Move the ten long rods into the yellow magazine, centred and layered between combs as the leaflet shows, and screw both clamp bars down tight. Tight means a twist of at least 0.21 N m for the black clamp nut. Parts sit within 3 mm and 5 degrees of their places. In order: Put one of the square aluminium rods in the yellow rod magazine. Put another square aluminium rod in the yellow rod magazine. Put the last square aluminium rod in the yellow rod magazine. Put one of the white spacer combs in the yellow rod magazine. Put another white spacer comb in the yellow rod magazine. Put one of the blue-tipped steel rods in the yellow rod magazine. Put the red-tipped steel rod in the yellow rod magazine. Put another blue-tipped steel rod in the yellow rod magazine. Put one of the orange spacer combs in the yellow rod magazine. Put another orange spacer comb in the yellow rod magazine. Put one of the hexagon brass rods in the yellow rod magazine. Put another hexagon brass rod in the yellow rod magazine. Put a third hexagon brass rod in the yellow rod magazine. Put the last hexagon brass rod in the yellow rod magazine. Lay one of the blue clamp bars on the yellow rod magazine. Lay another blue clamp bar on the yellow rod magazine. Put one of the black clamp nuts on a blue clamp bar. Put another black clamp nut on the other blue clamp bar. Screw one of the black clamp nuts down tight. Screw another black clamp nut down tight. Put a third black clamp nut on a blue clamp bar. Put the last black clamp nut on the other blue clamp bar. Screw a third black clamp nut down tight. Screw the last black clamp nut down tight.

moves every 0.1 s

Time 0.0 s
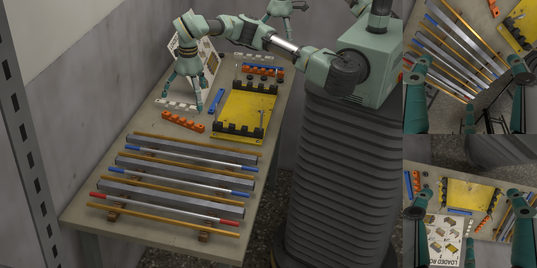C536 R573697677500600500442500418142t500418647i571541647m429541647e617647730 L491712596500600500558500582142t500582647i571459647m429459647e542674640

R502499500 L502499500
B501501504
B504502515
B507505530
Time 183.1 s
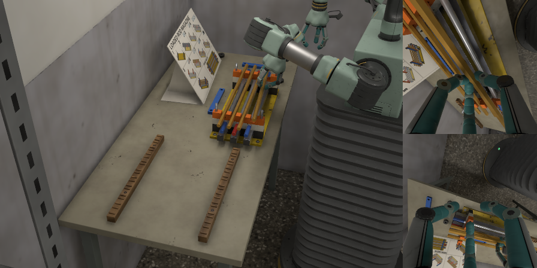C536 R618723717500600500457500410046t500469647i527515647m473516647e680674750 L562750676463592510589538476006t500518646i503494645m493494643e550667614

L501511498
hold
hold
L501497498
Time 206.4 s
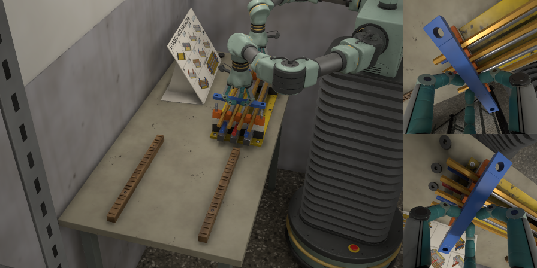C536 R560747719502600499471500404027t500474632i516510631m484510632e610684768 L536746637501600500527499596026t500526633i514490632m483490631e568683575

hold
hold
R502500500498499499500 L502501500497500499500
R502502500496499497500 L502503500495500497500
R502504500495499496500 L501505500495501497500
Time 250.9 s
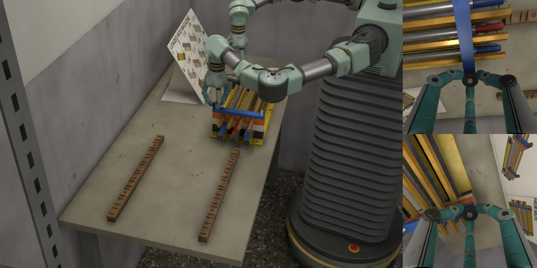C536 R540751726500600500469499595027t500478647i519510646m482511646e604677753 L516751645500600500503500400026t500521646i518490646m481490647e560699590

R503498501500563501500t500510496i488494495m510492495 L502498501500563501500t500489496i487508494
R503499501500563500500t500511495i486493493m511492494 L502497501500563501500
R503498500500563500500 L502497501500563500500t500489495
R503498500500563500500i487493494 L502498501500563500500
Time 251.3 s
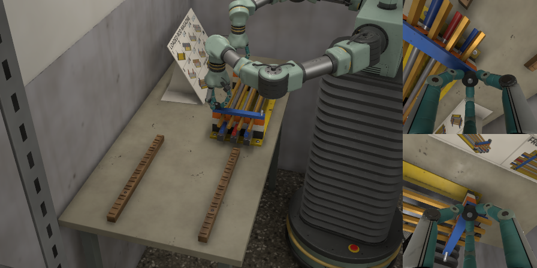C536 R540751726500600501547499588026t500479646i518510646m482511646e604677754 L516751645500600500430500428026t500521647i518490647m482490646e560695590

R503498500500563501500 L502498501500562500500
R503498500500563500500 L502497501501562500500
R503498500500563500500 L502497500500563500500
R503498500500563500500e498510497 L502498500500563500500
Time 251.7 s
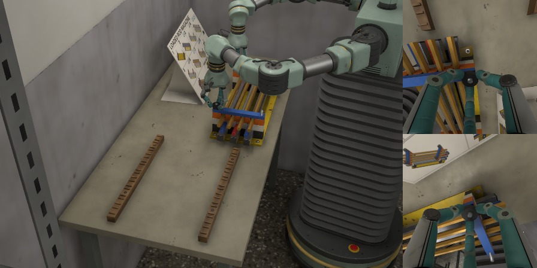C536 R540751726501600501593499537026t500479646i518510646m482511646e604678754 L516751645500600500401500490026t500521646i518490647m482490646e559692589

R503498500500563500500 L502498501500563501500
R503498500500563500500 L503497501501563500500
R503498500500563500500 L503497500501563500500
R503498499501562500500 L502498500500563500500
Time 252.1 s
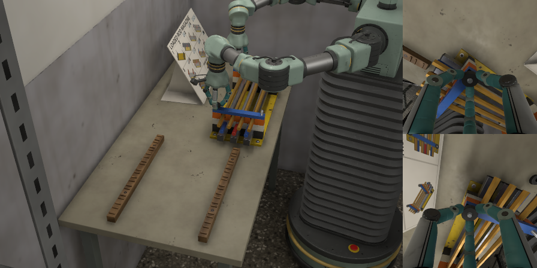C536 R540751726501600500587499450026t500479646i518510646m482510646e604680755 L516751645500600501430500572026t500521646i519490647m482490646e560689589

R503498499500562500500 L502498500500562500500
R503498499500563500500 L502498500500563500500
R503498500500563501500 L502497500500563500500
R502498500500563500500 L502498500500563500500
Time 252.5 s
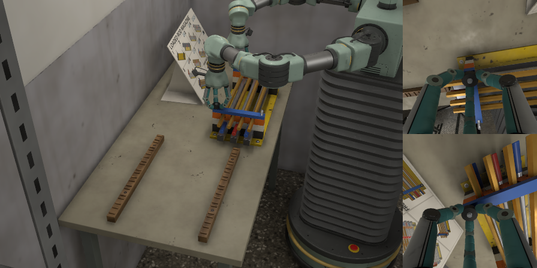C536 R540752726501600500525500403026t500478646i518510646m481510646e604681755 L515752645500600500503500600026t500521646i518490647m482490646e559686589

R502498500500563500500 L502498500501562500500i486508493m513509493
R502498500500563500500 L502498500501562500500
R502498500500555500500t500508497i491495496m509494496 L502497500500555500500t500492497i490506495m510507495
R502498500500518500500t500503499i497498499m503498499 L502498500500519500500t500497499i496502499m503502499
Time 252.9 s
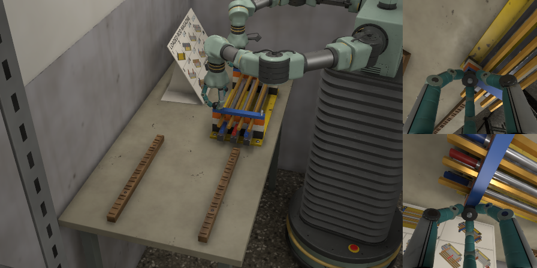C536 R540752726501600500459500409026t500478646i518510646m481510646e604683755 L515752645501600500565499576026t500521646i518490647m482490646e559683590

R503498500500477500500t500499500i501500500m499500500 L502498501500477500500t500501500i501500500m500499500
R503498500500448501500t500498500i502501500m498501500 L502498500500448500500t500502500i502499500m499499500
R502499500500438500500t500497500i503501500m498502500 L502498500500439500500t500503500i502498500m497499500
R502499501500437500500 L502499500500437500500t500504500i502498500m497499500
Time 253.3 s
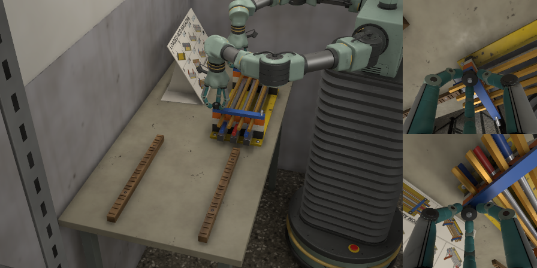C536 R540751726501600500513500401032t500475647i520511646m479511646e604682755 L516751645500600501515499599032t500525647i521489647m480488647e559685589

R502499501500437500500i502501500 L502499501500437500500
R502499501500437500500t500499500i502501500m499501500 L501499501499437500500t500501500i502498500m498499500
R502499501500437500500i502502500m499501500 L502498501500437500500
R502499501500437500500t500499500m499501500 L501499501500438500500
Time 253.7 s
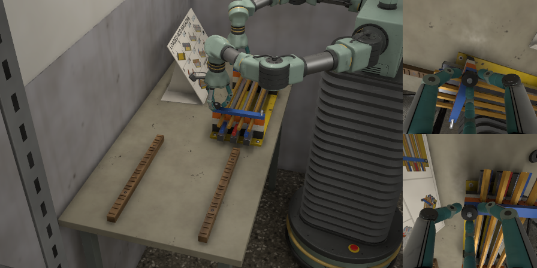C536 R540752726501600501580500440036t500474647i523513646m478512646e604680754 L516751645500600501440499580037t500526647i523487647m478487647e559688589

R503498501500438500500m499501500 L502499500500438500500
R503498500500438500500 L501499500499438500500t500501500i500500499
R502498501499437500500 L502498501500437500500
R502499501499437500500 L502498501500437500500
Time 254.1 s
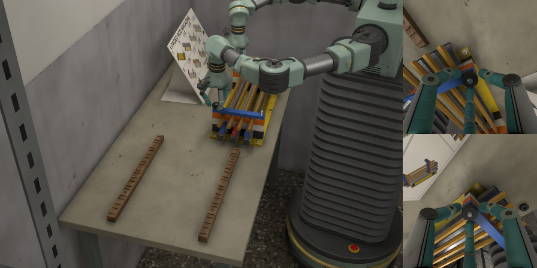C536 R540751726501600501599499516037t500473647i523513646m477513646e604679754 L516752645500600501401500513037t500527647i523487646m477487647e560691589

R502499501500437500500 L502498501500437500500
R502499500500438500500 L502498500500438500500
R502498500500437500500 L501499500499438500500
R502498500499437500500 L501499500500438500500
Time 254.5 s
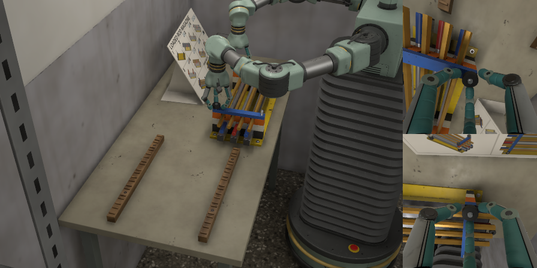C536 R540752726500600501557499582038t500473647i523514646m477513646e604678753 L516752645500600500422500438037t500527647i523487646m477487647e560694589

R503498501500437500500 L501499501500437500500
R503499501500438500500 L502498501500437500500
R502499501500438500500 L502498501500438500500
R502499500499437500500 L502498500500438500500
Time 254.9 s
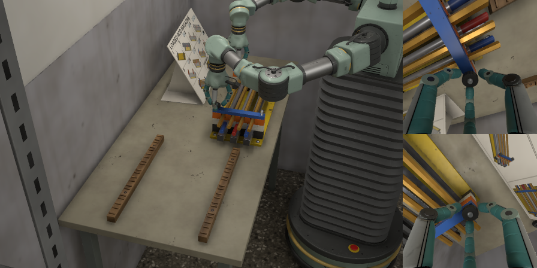C536 R540752726500600501482499598038t500473647i523514646m477513646e604677754 L516752645500600500489500401037t500527647i523487646m477487647e560698590

R502498500499437500500t500504500i497498500m503498500 L502498500500438500500t500496500i497502500m504503500
R502498500500437500500t500505500i496498500m504498500 L501498500500437500500t500495500i496502500m505503500
R502498501500441500500t500505500i496498500m504498500 L501499501500441500500t500495500
R502499500500460500500t500505500i496498500m504498500 L502499501500460500500t500495500i496502500m501501499
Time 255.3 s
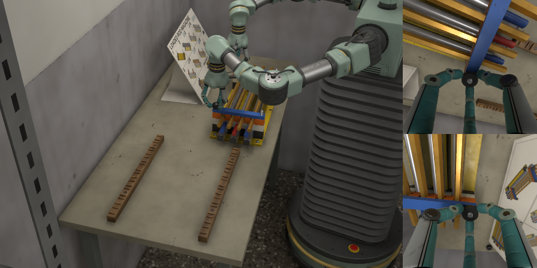C536 R540751726500600500418500558030t500478647i520512647m480511647e604677754 L515752645500600500562500421030t500523647i520488646m481488647e560702591

R502499501500481500500t500503500i499499500m501500500 L502499501500481500500t500499500i496502500
Rt500504498i495496498m506498498 L502498500t500498499i498501499m504503498
R502499501t500508496i490493495m512495495 Lt500494497i494503497m510506496
Rt500511495i486491493m515493493 Lt500491497i491505496m513508495
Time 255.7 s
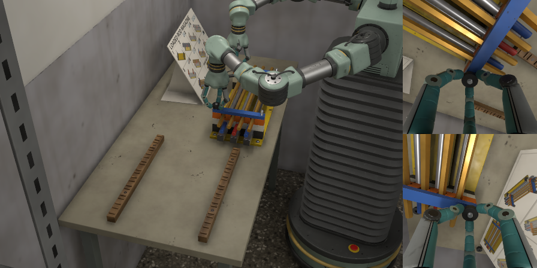C536 R540752726500600500414500550027t500479647i519511646m481510646e604677753 L516752645500600500568500427028t500522646i519489646m481488647e560702591

Rt500509496i489493494m512494494 Lt500492497i491505496
Rt500507497i491495496m509496496 Lm511507495
R503499500500512500500t500511495i487493493m514493493 L502498501500512500500t500489495i486507493m515510492
R503499500500534500500t500513494i484491492m517492492 L502498500500534500500t500487494i484509492m518512491
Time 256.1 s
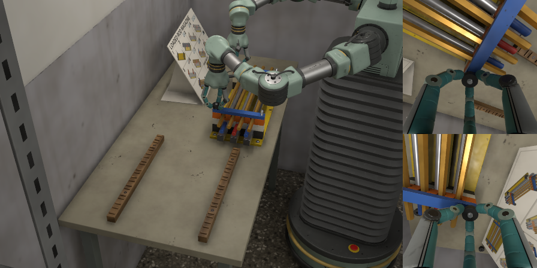C536 R540752726500600500418500558026t500480646i519510646m482511646e604677753 L516752645500600500562500421027t500521646i518489646m481489647e560702591

R503499500500554500500 L502498500500554500500m518512490
R502498500500563501500i483492492m515490492 L502498500500564500500t500487494i485509492m519511490
R502498500500565501500t500513494i481492491m516489491 L502498500500566500500t500486493i484510491m520512489
R502498500500566501500t500515493i479491489m518487490 L502498500500566500500t500484492i481511489m522513487
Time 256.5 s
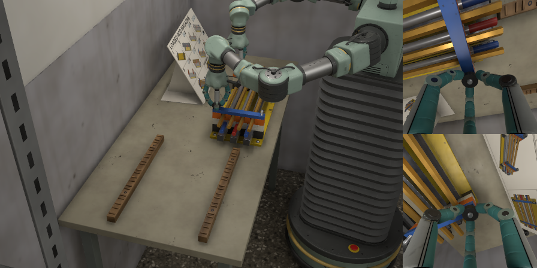C536 R540752726500600500483500598026t500480646i519510646m482511646e604677754 L516752645500600500488500401026t500521646i518489646m481489647e560698590

R502498500500559500500t500517492i477489487m520486488 L502498500500558501500t500482491i479512487m524514485
R502498500500547500500t500518491i476489486m521486487 L501498500500546501500t500481491i478513487m525515485
R502498500500536500500 L501497500500536500500t500484492i482511489m523513487
R502498500500531501500t500513494i482493491m515489492 L501497500500532500500t500487494i486510492m519509490
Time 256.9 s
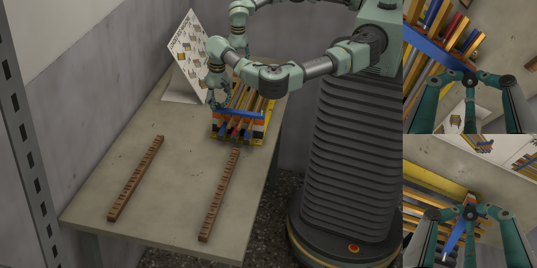C536 R540752726500600500540499591025t500480646i519510646m482511646e604678753 L516752645500600500435500424025t500520646i517488645m481490647e560695589

R503498500500530501500t500512495m514489492 L502497500500530500500m520509490
R503498500500530500500 L502498500500530500500
R503498500500530500500 L502498500500530500500i487511492m520508490
R502498500500530500500 L502498500500530500500
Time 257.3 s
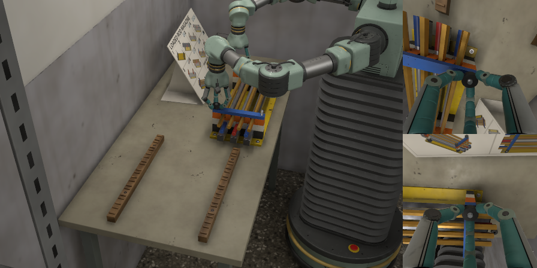C536 R540752726500600501572500570026t500480646i519510646m482511646e604678753 L515752645500600500411500454026t500520646i517488646m481490647e560694589

R503498500500530500500 L502497500500530501500
R503498500500530500500t500515493i480492490m516488490e498508497 L502498500500530500500
R503498500500530500500t500516492i477491488m518486488 L502498500500530500500t500485493i485513490m523509488
R502498500500531500500t500518491i475490486m520485487 L502498500500530500500t500484492i483515489m525510486
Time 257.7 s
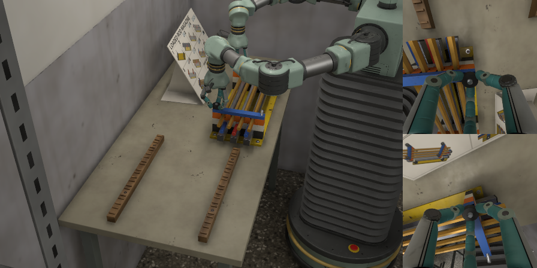C536 R540752726500600500591499542025t500480646i520509646m483511646e604679754 L515752645500600501401500486025t500520646i517488645m481491647e560692589

R502498500500531500500i474491486 L502498500500530501500t500482491i481517487m528510484
R503498500500530500500i474492486m519483487 L502497500500530501500m528509485
R503498500500526500500m518482487 L502497500500526500500
R503498500500520500500 L502497500500520500500i483518488m528508485
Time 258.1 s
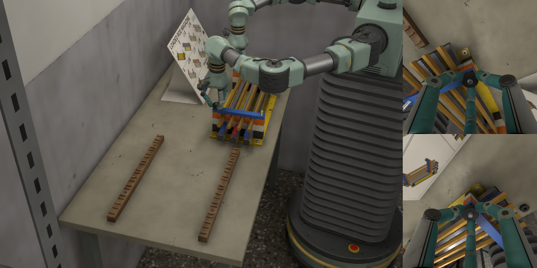C536 R539752726501600500600499503025t500480646i520508646m484512645e604679754 L515752645500600501403500526025t500520646i515487645m480492646e560690589

R503498500500514500500i472494486m517481488 L502498500500514500500
R503498500500511500500 L502498500500511500500t499482491i484521488m530506485
R503498500500511500500 L502498500500510500500
R503498500500511500500i471496485m516480487 L502498500500511500500t499482491i485521487m530504485
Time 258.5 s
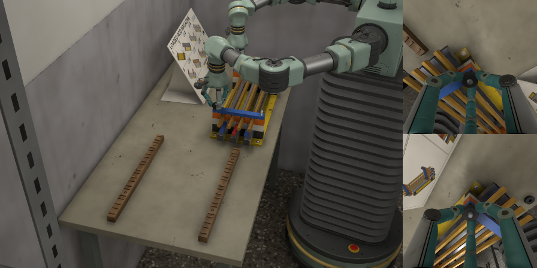C536 R539752726501600500599499489025t500480646i520508646m485512645e604680754 L515752645500600501408500539025t500520646i515487645m481493646e560690589

R503498500500500500500 L502498500500500500500
hold
Rt501518491i471496485m515479487 Lt499482491i485522487m530504485
hold
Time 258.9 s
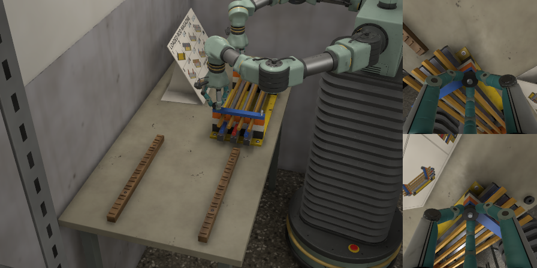C536 R540752726501600500600499491025t500480646i519510646m483511646e604680754 L515752645500600501407500537025t500520646i517489645m482490646e560690589

hold
R502498500500502500500 L502498500500502500500
R502498500500507500500 L502498500500508500500
R502498500500514500500 L502498500500514501500
R502498500500518501500 L501498500500519501500
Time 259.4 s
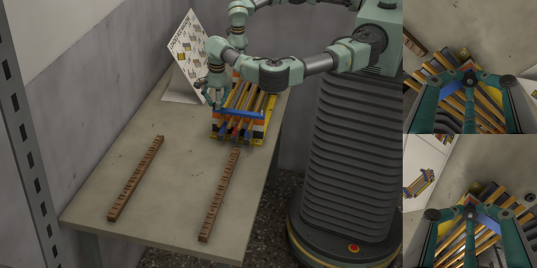C536 R540752726501600500599499484025t500480646i519510646m483511646e604680753 L515752645500600501410500544025t500521646i517489645m482490646e560690589

R502498500500520501500 L502498500500520501500
R503498500500520500500 L502498500500520500500
R502499500500496500500t501518491i472495486m515479487 L502498500500496500500
hold
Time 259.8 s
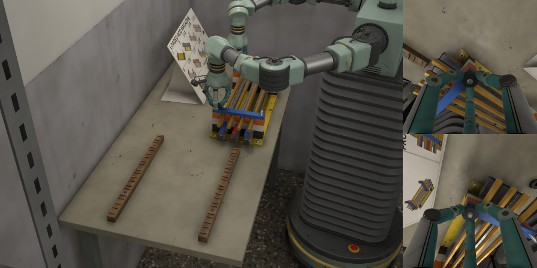C536 R539752726501600500595499468025t500480646i519510646m483511646e604680754 L515752645500600501419499558025t500521646i517490645m482490646e560689589

hold
hold
hold
L501498500500508500500t499481491i481518487m526508486
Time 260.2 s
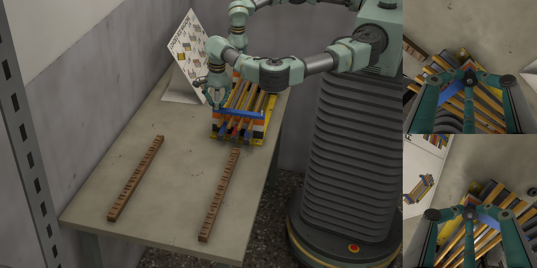C536 R540752727501600500597500477025t500480646i517511646m481509646e604680754 L516752645500600501414499550025t500521646i519491646m484488646e560690589

L501498500500514500500
Rt501518491i475493486m518481487 L501498500500519501500
R502499500500500500500 L502498500500499500500
hold
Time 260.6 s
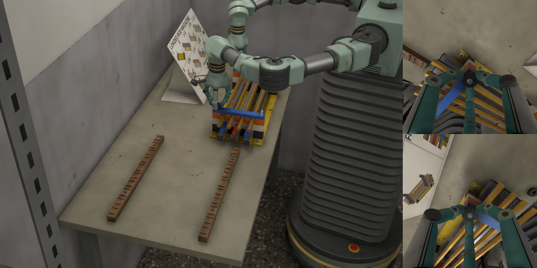C536 R540752726501600500597500477025t500480646i517511646m481509646e604680754 L515752645500600501421499561025t500521646i518489646m482490647e560689589

hold
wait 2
Rt501516493i480491489m517485489 Lt499484492i482513489m523507488
Rt500507497i490497496m507493496 Lt500493497i493507496m510503496
Rt500499500i500501500m499500500 Lt500501500i501500500m500499500
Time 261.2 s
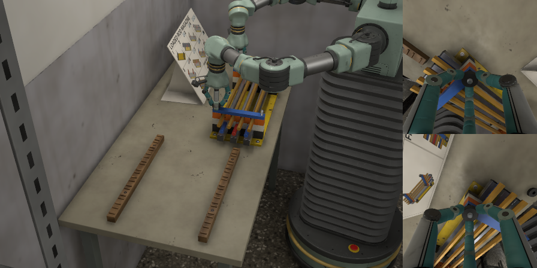C536 R540752726501600500597499477026t500480646i518511646m481510646e604680754 L516752645500600501416500555026t500521646i519490646m483489647e560689589

Rt500498500i501501500m498500500 Lt500502500i502500500m499499500
Rt500497500i502502500m497501500 Lt500503500i503499500m498498500
Rt500496500i502502500m497501500 Lt500503500i503499500m497498500
Lt500504500i504498500m495497499
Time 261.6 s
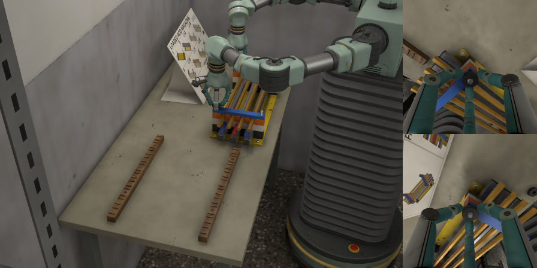C536 R539752726501600500597499477033t500476646i521513646m479511646e604680754 L516752645500600501417500555032t500525646i521489646m480487647e560689589

Ri501501500m498501500 Li502498501m496498500
Rt500499500i501501500m499501500 Lm497499500
Rt500499500i502501500m499502500 Li501499500
R502497501t500498500i502500500 L501498501i500499500
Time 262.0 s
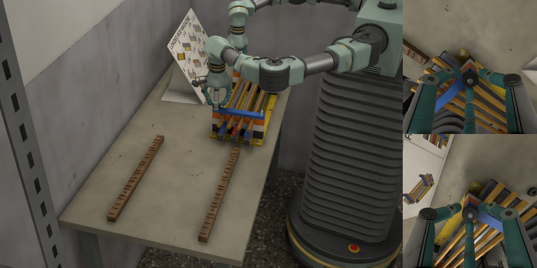C536 R539752726501600500597499477037t500473646i523514646m477513646e604680754 L516752645500600501417500556039t500528646i524487646m476486647e560689589

R502490501 L501489501
R503479501 L502478502t500502500i502499500m499500500
R506466508500501501500 L511470512500498500500
R510457518500504501500 L521469525500497500500t500501500m499500500
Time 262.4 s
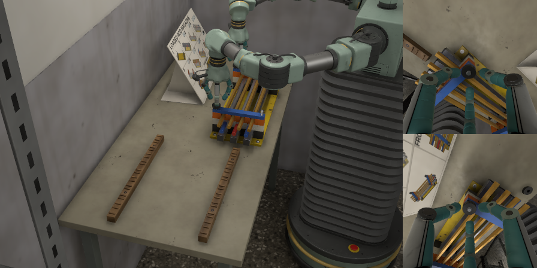C536 R540746727500600500597500476039t500472646i524514646m476514646e605676755 L516746646500600501416500555041t500529646i525486646m475486647e559686589

R515455533500507500500 L533477541500496500500
R520458545499509500500 L541487552499495500500
R521465548499509500500 L546495558499493500500
R520470544500509500500 L546498560500493500500
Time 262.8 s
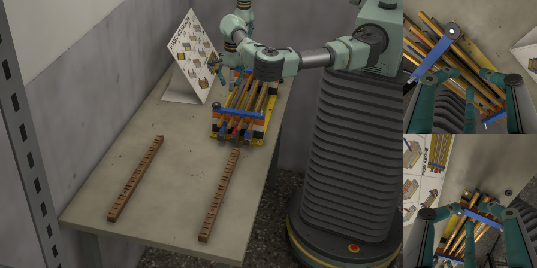C536 R546730743500600500594500466039t500472646i524514646m476514646e612665767 L532740666500600500412500548042t500529646i526486646m475486647e556685598

R516477533500507500500 L546498559500493500500
R512482524500505500500 L546498558500494500500
R508488515500503500500 L546498558500493500500
R506492510500502500500 L547498558500493500500
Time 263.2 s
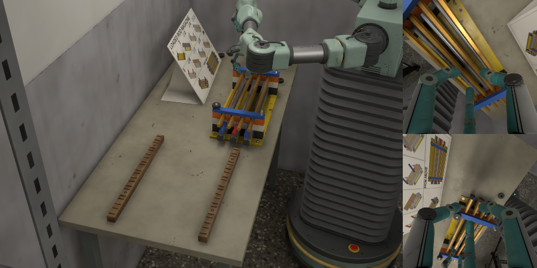C536 R550724752499600500592501460039t500472646i524514646m476514646e618660774 L548740688499600500409499541042t500529646i526486646m475486647e551686615

R504496505 L547498559500493499500
R503498503 L547498559500494499500
L546498559501494500500
L546498559501493500500
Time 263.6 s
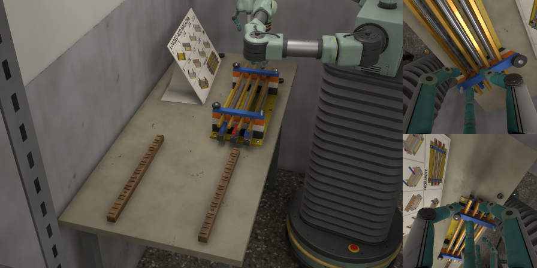C536 R550723753499600500591500459039t500472646i524514646m476514646e618660775 L565740709500600500406500533042t500529646i526486646m475486647e551688638

L547498558500493500500
L547498558500493500500e518508568
L546502558500493500500
L545507557500493500500
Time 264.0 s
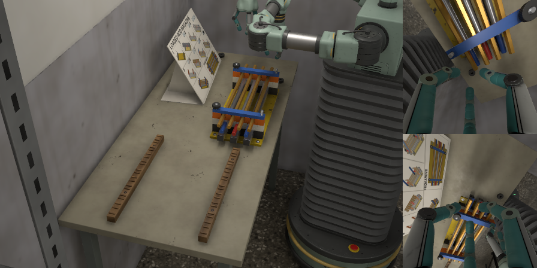C536 R551723753499600500591500459039t500472646i524514646m476514646e618660775 L582740731500600499403500524042t500529646i526486646m475486647e557690663

L539524548500493500500
L531542537501492500500
L518554521501492500500
L508556509501494500500
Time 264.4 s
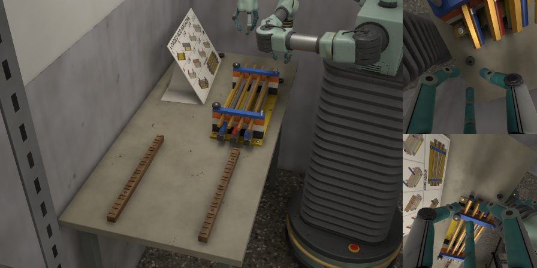C536 R551723753499600500591500459039t500472646i524514646m476514646e618660775 L592756744500600499401500514042t500529646i526486646m475486647e566700679

L502547501
L501536498501498501500
L500523498501499501500
L500514498
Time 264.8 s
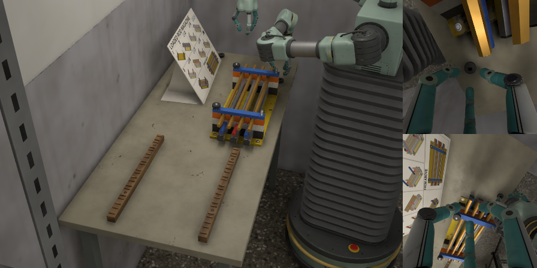C536 R551723753499600500591500459039t500472646i524514646m476514646e618660775 L592769744500600500401500512042t500529646i526486646m475486647e568710679

L500506499
hold
hold
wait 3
R500499497 L501499498
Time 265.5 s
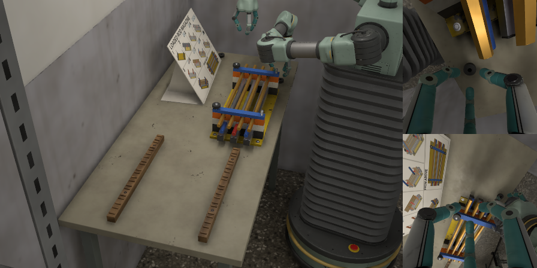C536 R551723753499600500591500459039t500472646i524514646m476514646e618660775 L592770744500600500401500512042t500529646i526486646m475486647e569711678

hold
hold
L500499498
hold
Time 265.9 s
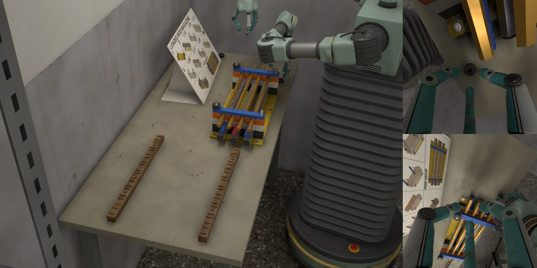C536 R550723753499600500591500459039t500472646i524514646m476514646e618660775 L592770744500600500401500512042t500529646i526486646m475486647e568711678

hold
L501509499
L502519500
L502525500500499500500e504514500
